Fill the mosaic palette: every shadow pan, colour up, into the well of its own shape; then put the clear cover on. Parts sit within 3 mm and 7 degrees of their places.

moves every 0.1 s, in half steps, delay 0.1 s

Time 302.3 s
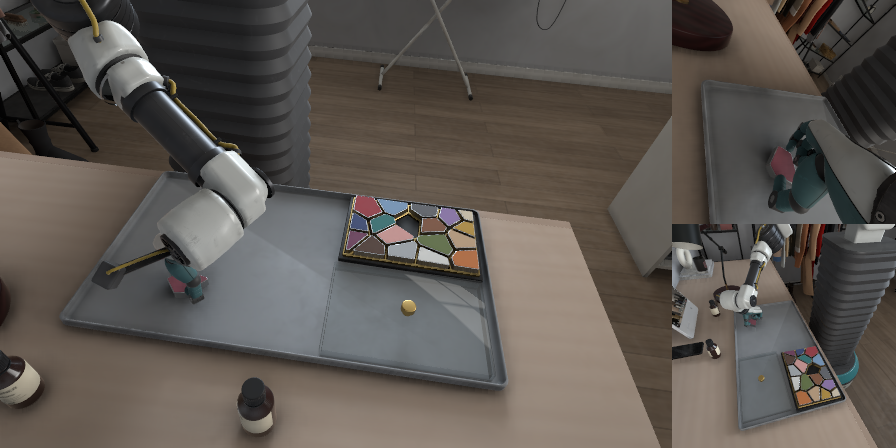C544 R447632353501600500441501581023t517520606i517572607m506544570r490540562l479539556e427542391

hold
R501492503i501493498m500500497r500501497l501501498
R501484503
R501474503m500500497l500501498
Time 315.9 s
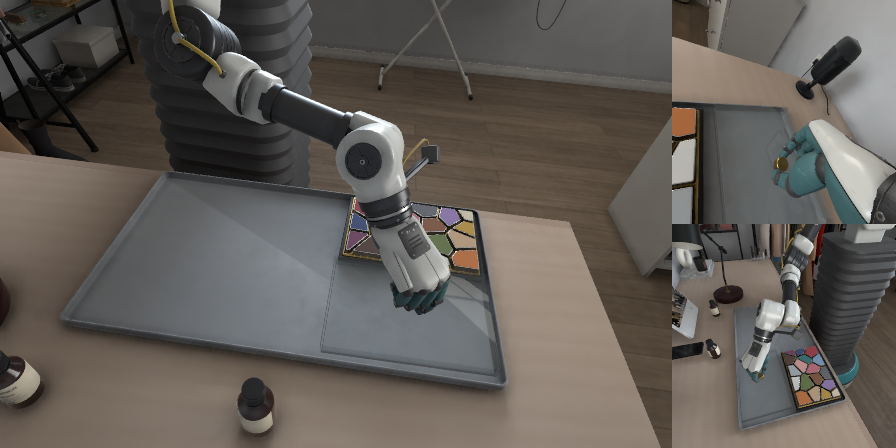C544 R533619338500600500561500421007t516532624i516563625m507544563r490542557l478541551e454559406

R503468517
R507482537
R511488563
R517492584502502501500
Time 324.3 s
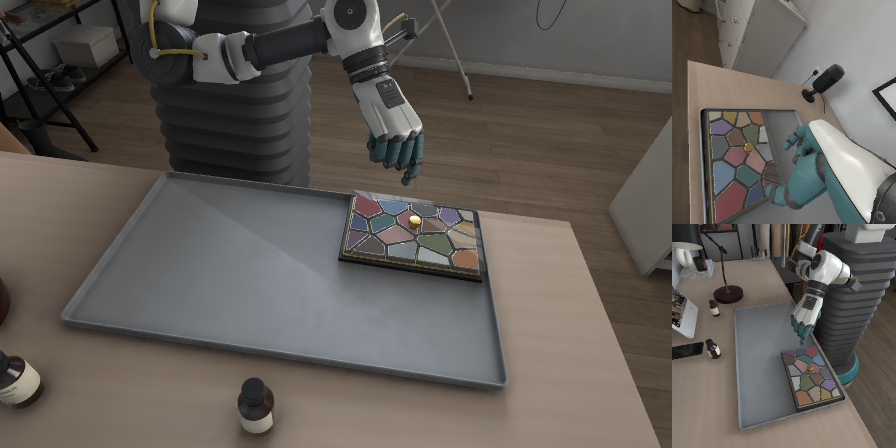C544 R527595384499600500559500420038t515510624i515583625m507544574r490540566l478539559e438569422

hold
hold
hold
hold
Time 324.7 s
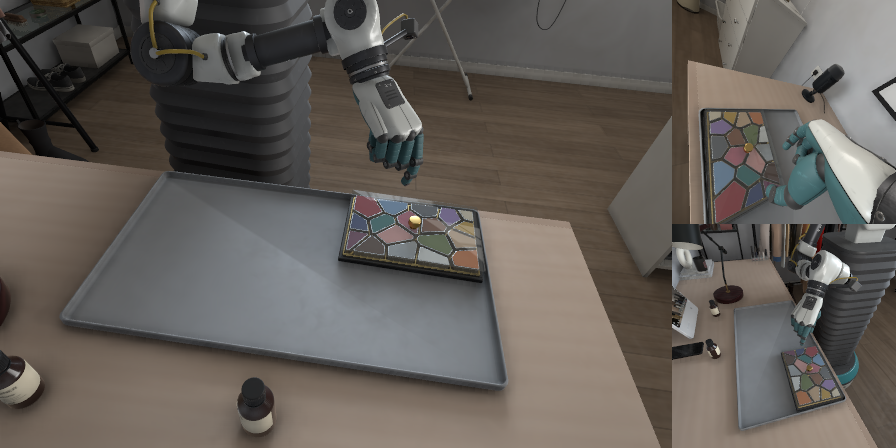C544 R527595384499600500559500420038t515510624i515583625m507544574r490540566l478539559e438569422

done
